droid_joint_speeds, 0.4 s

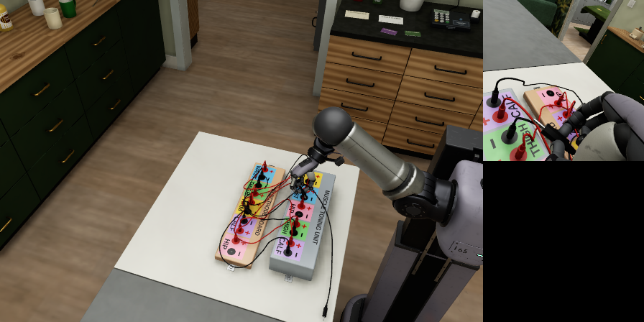R joints -8 128 48 121 -93 83 56, -16 -456 189, 35 21 -91, 51 -86 0, 0, tips 15 30 90, 15 47 92, 5 38 53, -8 36 47. Torso joints 823. Base. Camera 881 -324 1185, -67 -25 -69, -36 93 1

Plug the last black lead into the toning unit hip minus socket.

[0.10, -0.18, -0.25, -0.21, 0.01, 0.19, 0.05, 1.00, 0.000, 0.000, 0.000, 0.000, 0.000, 0.000, 0.000, 0.000, 0.000, 0.000, 0.000, 0.000, -0.003, 0.055, 0.014, 0.012]
